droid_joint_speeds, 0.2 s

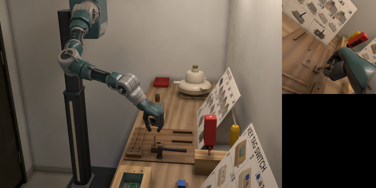R joints 0 59 7 66 77 -50 -32, 469 -595 106, 0 -1 -100, 100 0 0, 12, tips 15 27 125, 15 66 126, 6 44 74, -10 40 66, -22 39 60. Torso joints 890. Base. Camera 606 -1760 693, -15 93 -35, 99 15 -2

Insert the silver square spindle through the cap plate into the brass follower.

[0.27, -0.13, -0.14, -0.35, 0.11, -0.11, -0.24, 0.87, 0.000, 0.000, 0.000, 0.000, 0.000, 0.000, 0.000, 0.000, 0.000, 0.000, 0.000, 0.000, 0.000, 0.000, 0.000, 0.000, 0.000, 0.000, 0.00]
